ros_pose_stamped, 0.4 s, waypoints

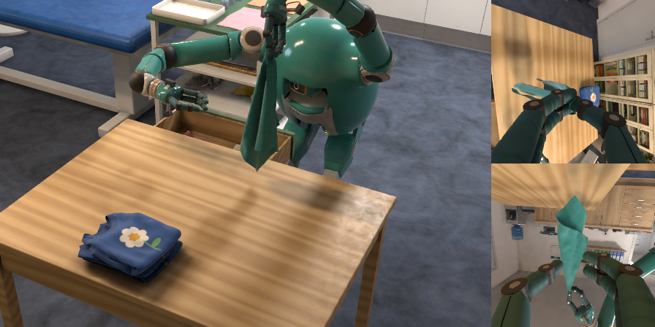R 610 -172 963, 11 99 -7, -99 10 -13, 27, tips 0 -23 145, 12 22 147, -12 22 147. L 626 68 1204, 63 23 -74, 78 -13 62, 0, tips 0 3 145, 12 -3 147, -12 -4 148. Base. Camera 2224 766 1978, -75 -36 -55, -45 89 2
right_pose: {position: {x: 0.6103, y: -0.1719, z: 0.9629}, orientation: {x: -0.522, y: 0.511, z: 0.424, w: 0.536}}
right_gripper: {position: 0.0272}
right_thumb: {thumb_x: 0.0000, thumb_y: -0.0225, thumb_z: 0.1454}
right_index: {index_x: 0.0115, index_y: 0.0220, index_z: 0.1467}
right_middle: {middle_x: -0.0115, middle_y: 0.0215, middle_z: 0.1466}
left_pose: {position: {x: 0.6263, y: 0.0678, z: 1.2041}, orientation: {x: 0.675, y: 0.646, z: 0.328, w: 0.142}}
left_gripper: {position: 0.0000}
left_thumb: {thumb_x: 0.0000, thumb_y: 0.0031, thumb_z: 0.1449}
left_index: {index_x: 0.0115, index_y: -0.0030, index_z: 0.1469}
left_middle: {middle_x: -0.0115, middle_y: -0.0044, middle_z: 0.1476}
base: {forward: 0.0000, left: 0.0000, turn_left: 0.000}

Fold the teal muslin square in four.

right_pose: {position: {x: 0.6076, y: -0.1621, z: 0.9629}, orientation: {x: -0.507, y: 0.529, z: 0.413, w: 0.541}}
right_thumb: {thumb_x: 0.0000, thumb_y: -0.0219, thumb_z: 0.1451}
right_index: {index_x: 0.0115, index_y: 0.0210, index_z: 0.1465}
right_middle: {middle_x: -0.0115, middle_y: 0.0214, middle_z: 0.1463}
left_pose: {position: {x: 0.6281, y: 0.0687, z: 1.2041}, orientation: {x: 0.664, y: 0.657, z: 0.325, w: 0.149}}
left_thumb: {thumb_x: 0.0000, thumb_y: -0.0137, thumb_z: 0.1357}
left_index: {index_x: 0.0115, index_y: 0.0115, index_z: 0.1396}
left_middle: {middle_x: -0.0115, middle_y: 0.0117, middle_z: 0.1399}
base: {forward: -0.0005, left: -0.0004, turn_left: 0.000}
